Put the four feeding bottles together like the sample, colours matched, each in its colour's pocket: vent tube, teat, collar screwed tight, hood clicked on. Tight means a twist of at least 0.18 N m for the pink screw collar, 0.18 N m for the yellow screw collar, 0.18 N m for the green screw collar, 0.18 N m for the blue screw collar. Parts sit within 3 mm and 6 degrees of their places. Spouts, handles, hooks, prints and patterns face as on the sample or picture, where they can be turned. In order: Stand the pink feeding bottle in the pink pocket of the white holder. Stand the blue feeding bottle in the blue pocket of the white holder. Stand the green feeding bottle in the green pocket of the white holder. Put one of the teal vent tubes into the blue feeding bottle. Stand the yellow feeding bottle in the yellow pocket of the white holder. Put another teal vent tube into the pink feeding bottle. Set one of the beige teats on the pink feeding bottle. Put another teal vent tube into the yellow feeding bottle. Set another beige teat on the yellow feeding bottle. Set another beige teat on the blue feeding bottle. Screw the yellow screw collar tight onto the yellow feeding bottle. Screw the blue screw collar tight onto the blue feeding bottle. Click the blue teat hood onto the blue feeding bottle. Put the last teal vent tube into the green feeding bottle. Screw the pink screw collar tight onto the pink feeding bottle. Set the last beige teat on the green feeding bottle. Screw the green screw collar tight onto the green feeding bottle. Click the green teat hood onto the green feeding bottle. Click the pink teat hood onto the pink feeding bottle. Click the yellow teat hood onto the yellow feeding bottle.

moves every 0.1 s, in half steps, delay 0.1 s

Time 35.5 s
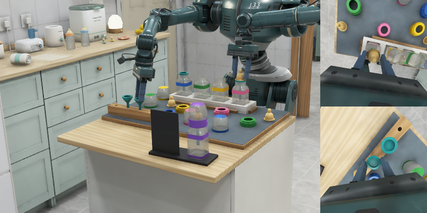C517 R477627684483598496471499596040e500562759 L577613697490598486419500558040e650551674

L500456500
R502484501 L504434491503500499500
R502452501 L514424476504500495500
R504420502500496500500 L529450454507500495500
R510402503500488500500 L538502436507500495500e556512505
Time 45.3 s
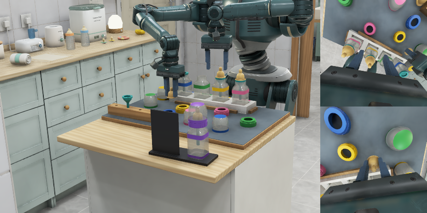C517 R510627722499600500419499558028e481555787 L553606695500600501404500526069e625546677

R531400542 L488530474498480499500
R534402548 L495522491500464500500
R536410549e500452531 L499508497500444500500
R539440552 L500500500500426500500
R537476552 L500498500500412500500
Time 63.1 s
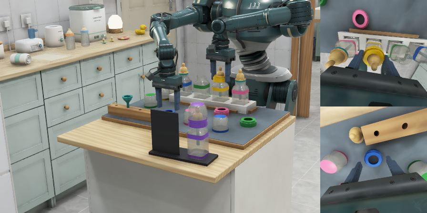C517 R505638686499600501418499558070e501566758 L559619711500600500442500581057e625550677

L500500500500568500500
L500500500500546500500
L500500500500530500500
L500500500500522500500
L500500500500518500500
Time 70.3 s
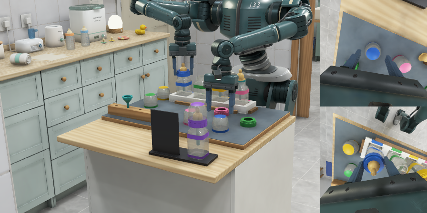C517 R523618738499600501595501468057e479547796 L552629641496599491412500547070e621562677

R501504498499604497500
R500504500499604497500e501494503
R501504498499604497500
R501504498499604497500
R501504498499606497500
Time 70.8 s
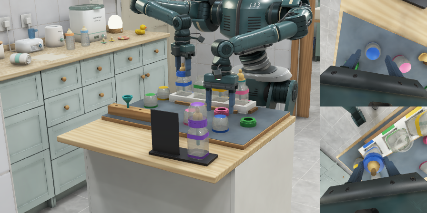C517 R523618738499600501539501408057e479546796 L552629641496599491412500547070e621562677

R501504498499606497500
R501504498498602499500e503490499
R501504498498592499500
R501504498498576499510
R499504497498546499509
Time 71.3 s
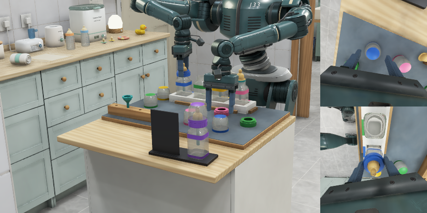C517 R523618738500600500447500415061e479545796 L552629641496599491412500547070e621562677

hold
hold
hold
hold
R500498500500470500500
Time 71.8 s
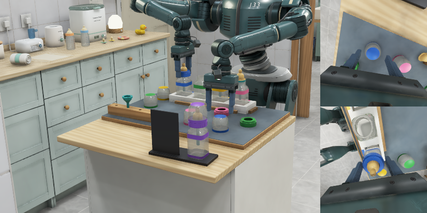C517 R523619738500600500443500418066e479545796 L552629641496599491412500547070e621562677

R500498500500436500500
R500500500500412500500
R500502500499400502500e500500500
R500500500499394502500
R500500500499394502500
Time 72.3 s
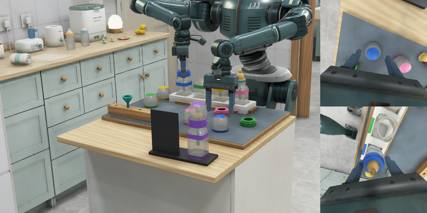C517 R523618738500600500525500403066e479546796 L552629641496600491412500547070e621562677

R500500500500394500500
R500500500500392500500
R500500500497392501500e499502502
R500500500497394501500
R499500502499394502500
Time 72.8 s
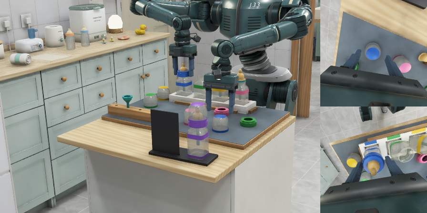C517 R523618738500600500594500467066e479547796 L552629641496599491412500547070e621562677

R499500502499392502500
R500500500500392500500e500502500
R500500500500392500500
R501500498499392502500
R500500500499394502500
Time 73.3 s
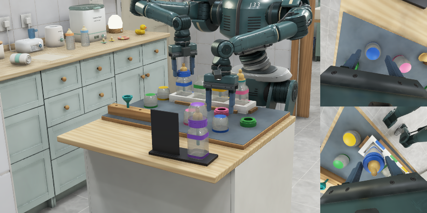C517 R523618738500600500579500561066e478549796 L552629641496600491412500547070e621562677

R500500500499392502500e500500500
R500500500500392500500
R500498500500392500500
R500500500500394500500
R500500500499394502500e500498500
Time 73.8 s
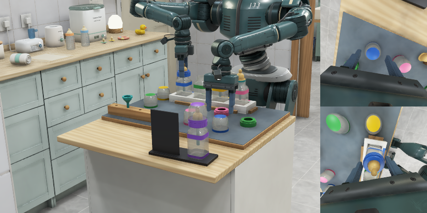C517 R523618738500600500503500600066e478551797 L552629641496599491412500547070e621562677

R500500500497392501500
R500500500497392501500
R500500500500394500500
R500500500499392502500e501500498
R500500500499394502500
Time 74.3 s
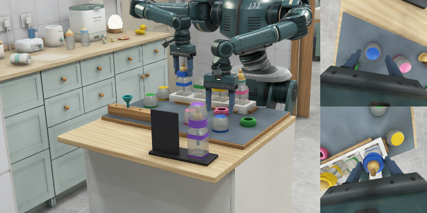C517 R523618738500600500418500557066e478551797 L552629641496600491412500547070e621562677

R500500500499406502500
R498500499500424500500
R500500500500454500500
hold
hold
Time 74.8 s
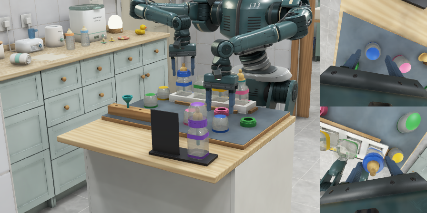C517 R523618738500600500400500505066e478552797 L552629641496599491412500547070e621562677

R500500500500500500486
hold
hold
hold
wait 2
R500500500500532500500
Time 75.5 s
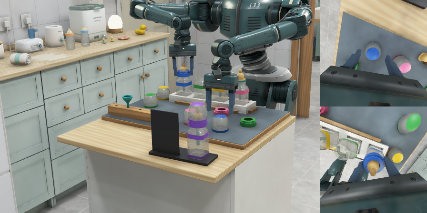C517 R523618738500600500400500505057e478552797 L552629641496599491412500547070e621562677

R500500500500566500500e500494500
R500500500501590498500
R500500500501602498500
R500502500501610498500e504492497
R500502500501612498500
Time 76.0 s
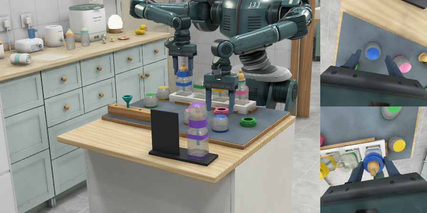C517 R523618738500600500434500575057e478551797 L552629641496599491412500547070e621562677

R501500498501612498500
R501500498501610498500
R501502498499610497500
R501502498499612497500e502492501
R500500500499612497500
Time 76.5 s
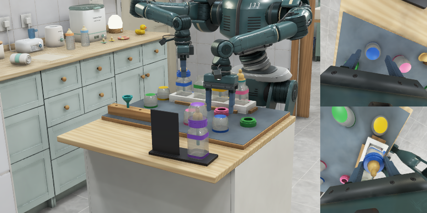C517 R523618738500600500530500595057e478550796 L552629641496599491412500547070e621562677

R500500500500610500500
R500502500500610500500
R501502498501612498500
R501500498499612497500e499496502
R500502500499610497500
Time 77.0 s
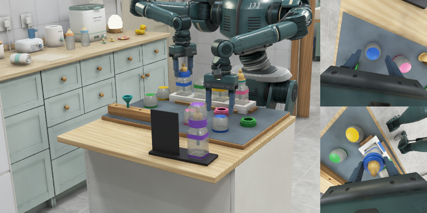C517 R523619738500600500597500525057e478549796 L552629641496599491412500547070e621562677

R500502500501610498500
R502502501501612498500e503492499
R503502499501612498500
R503502499499610497500
R501502498499610497500
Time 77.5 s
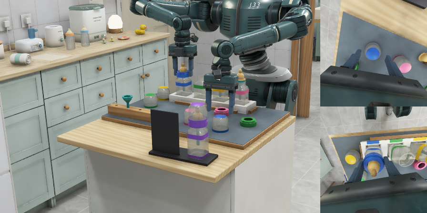C517 R523619738499600500579501438057e479547796 L552629641496599491412500547070e621562677

R501502498499610497500e502492501
R501502498499602497500
R501502498499590497500
R501502498499568497500
R501502498498546499500
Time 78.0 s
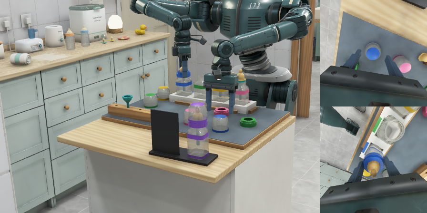C517 R523619738500600501500501400057e479546796 L552629641496599491412500547070e621562677

R501502498498530499500
R499500497498522499500
R499500497498520499500
R498500499498518499500
R500502500498518499500
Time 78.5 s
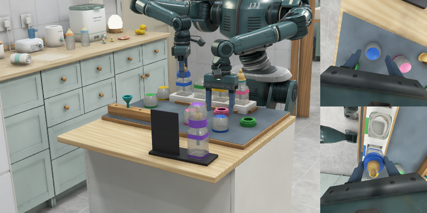C517 R523619738500600501473501404057e479546796 L552629641496599491412500547070e621562677

R500502500498518499500
R500500500500516500500
R500500500500496500500
hold
hold
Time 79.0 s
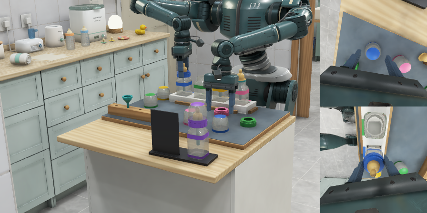C517 R523619738501600500469500405057e479546796 L552629641496599491412500547070e621562677

hold
hold
R500500500500500500511 L500524500
L502546501
L502556501
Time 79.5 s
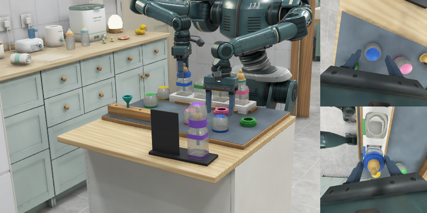C517 R523619738501600500469500405068e479546796 L552635641496600491412500547070e621565677

R500494500 L500550500
R500468500 L500542500
R500438500500498500482 L500532500
R495410497501486503500 L500518500
R485400490502474505500 L500510500499500502480
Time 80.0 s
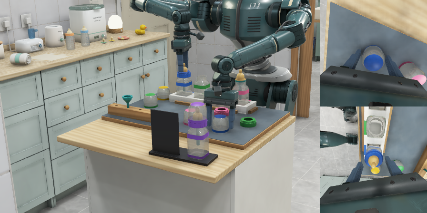C517 R522607738500600500473500404056e480542798 L552644641496600491412500547070e620570678

R459420469502466505500
R434454448500464504500e508486488
R418492435499462506500
R413518431499462506500
R412530430499464506500
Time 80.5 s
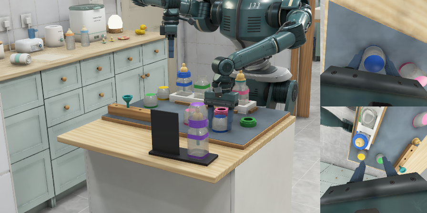C517 R503598723495600500509501400050e481540794 L552644641495599491412500547057e620570678

R413532428498464508500 L500496500
R413532428496462507500 L497470505
R413532428496462507500 L495442515500502500500
R412532430496462507500 L487432545
R413534428496462507500 L479436574501504498500
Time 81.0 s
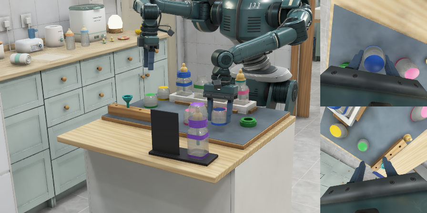C517 R482605706491600497539501408050e484547783 L550634646495599490412500548057e622564677

R414538429495464506500 L476446591501504498500
R422544435495466506500 L472454598503504499500
R446552456495472506500 L472458602503504499500
R471552477496482505500 L471458601500504500500
R488534492498492504500 L471458601500504500500
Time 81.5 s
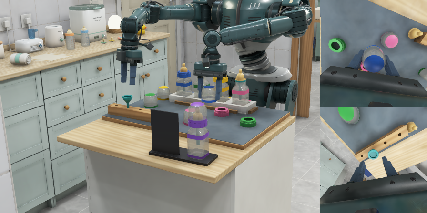C517 R465617693489599491563500422050e490556770 L542620674495599491414500551057e620556677

L471458601
R501502498 L473460600503504499500e464466520
L471458601e459466525
L471458601500504500500
L471460600500504500500
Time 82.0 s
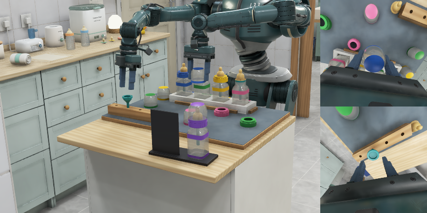C517 R465618693488599491563500422050e490557770 L535610698495599491415500553057e609548683

L471460600500504500500
L471458600500504500500
L471458600500504500500
L470464599500504500500
L473488591500504500500
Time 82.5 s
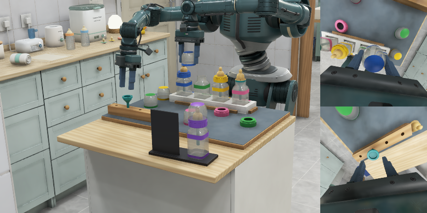C517 R465618693488599491563500422050e490557770 L526599727494599491418500557057e596542695

L478514576
L487538545502502501500
L495548515
L500534500
hold
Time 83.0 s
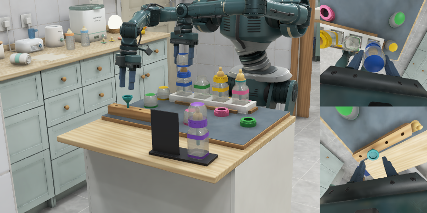C517 R465618693488599491563500422050e490557770 L524607735494599492418500558057e589545700

hold
L500500500
L500502500500500500490
L499506502
L500514504
L501520503
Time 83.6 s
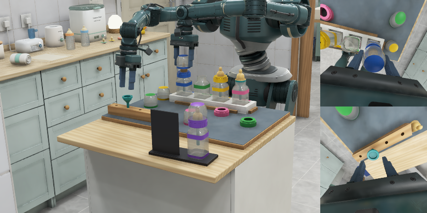C517 R465618693488599491563500422050e490557770 L524609736494599492418500558057e589546700

L500522500
L500518500
L500514500
L500516500
L500522500
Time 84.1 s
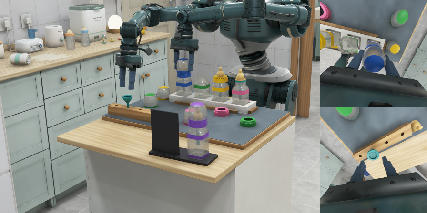C517 R466618693488599491563500422050e490557770 L523613736494599491418500558057e589548700

L500524500
L500532500
L500538500
L500542500
L500544500
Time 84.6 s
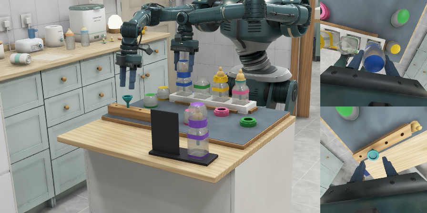C517 R466617693488599491563500422050e490557770 L524613736493599491418500558057e588549700

hold
hold
R496526498 L500522500
R496548500 L500504500503500499511
R496550500 L500500500
R497530501
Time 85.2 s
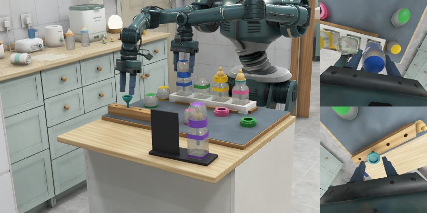C517 R465625693488599491563500422050e490561770 L523614736494599492418500558068e589549700

R502516501
R500512500500500500486 L500494500
L498468499
L501438498500498500500
L508414488501486498500
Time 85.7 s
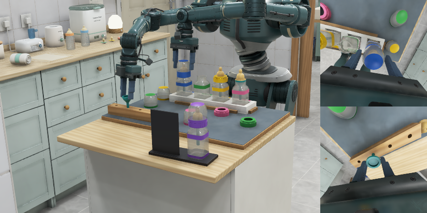C517 R465628693488599491563500422039e490562770 L524607736494599492418500557068e590546700

L517410475502472496500
L534446448504464497500
R500496500 L551494423503464499500
R500470500 L557528410503464499500
R502440501500498500500 L556542412505464498500e567514446
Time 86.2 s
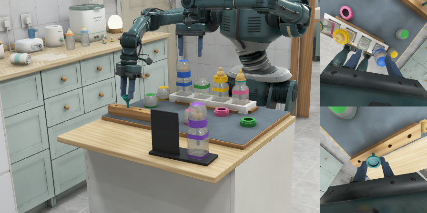C517 R465623693488599491563500422039e490561770 L535598718498600493404500527068e602541690

R507412504500496500500 L556548414505466498500
R519404507500494500500 L556548414503466499500
R548420521500492500500e484446532 L556550414503464499500
R576446535500490500500 L555550415503464499500
R593464543500490500500 L553556419504466500500
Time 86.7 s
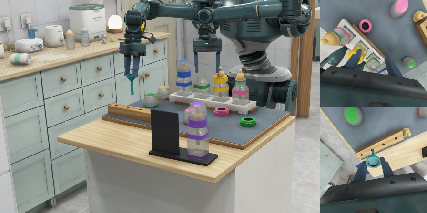C517 R477604698488599489568500427039e487548777 L550612695500600497400500495068e620547679

R599474544501492498500 L547564427504466500500
R601480543501492498500 L537582442504464500500
R601480543503492499500 L524592460502466501500
R601480545503492499500 L511584481502474501500
R601480543501490498500 L504562493502478501500
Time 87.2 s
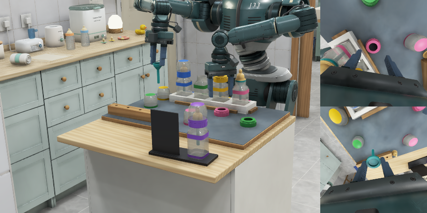C517 R501598708489599489573501432039e484542785 L557631684500600500405500469068e629558675

R601480543501490498500e506474505 L500534500500464500500
R601480545501492498500 L500510500500440500500e497498501
R602478546501492498500 L500500500500418500500
R601482543501490498500 L498498499500404500500
R596498540502490501500 L499500502500400500500
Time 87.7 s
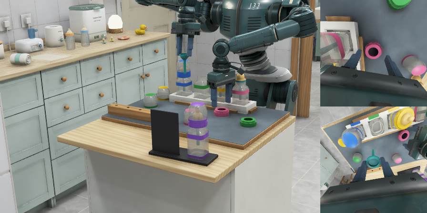C517 R528593720491599488579500438039e487535785 L557636684500600500439500421068e629560675

R585518535500492500500 L500500500500398500500
R554556522 L500500500500398500500
R521588508501498498500 L500500500500396500500e500496500
R504586502 L500500500502396501500
R500562500 L500500500502400501500
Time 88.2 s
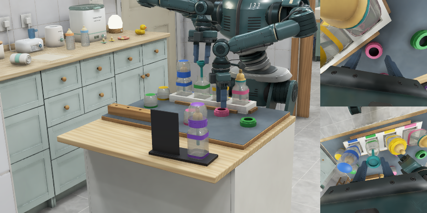C517 R540609725491599488581500441039e488540778 L557636684500600500537500407068e629560675

R500532500 L500500500500410500500
R500512500 L500502500501426498500
L500506500500456500500
L500510500e497496501
L500508500
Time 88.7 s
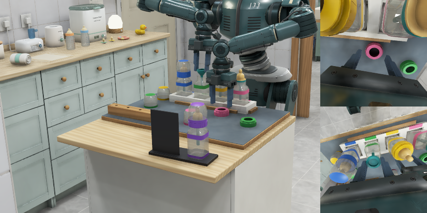C517 R540612725491599488581500442039e488542777 L558637684500600500574500432068e629560675

hold
hold
hold
R498510499 L502518501
R499520497 L504534502
R499524497e501508494 L504538500
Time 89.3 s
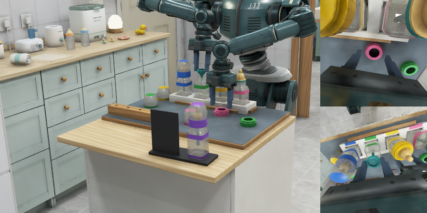C517 R540614725491599488581500441039e488544777 L558641684500600500573500432068e628561675

R501522498e504502493 L502530501
R500516500e503504495 L500520500
R500510500 L500512500
hold
hold
